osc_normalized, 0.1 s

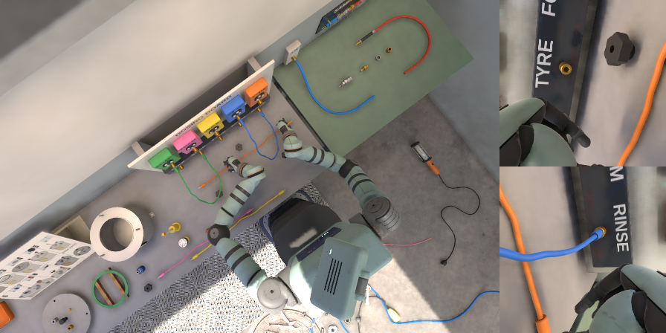R 551 -238 52, 11 -55 -83, 99 12 5, 13, tips 12 21 105, 13 57 105, 5 36 62. L 554 109 51, 7 55 -83, -100 5 -5, 13, tips 13 -21 105, 13 -58 105, 5 -36 62. Base. Camera 422 56 1323, 6 -3 -100, -60 -80 -1

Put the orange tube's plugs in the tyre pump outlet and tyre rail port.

[0.002, -0.020, -0.028, 0.000, 0.000, 0.000, 0.67, 0.000, 0.000, 0.000, 0.000, 0.000, 0.000, 0.000, 0.000, 0.000, 0.000, 0.000, 0.000, 0.000, 0.000, 0.000, 0.67, 0.000, 0.000, 0.000, 0.000, 0.000, 0.000, 0.000, 0.000, 0.000, 0.000, 0.000, 0.000]
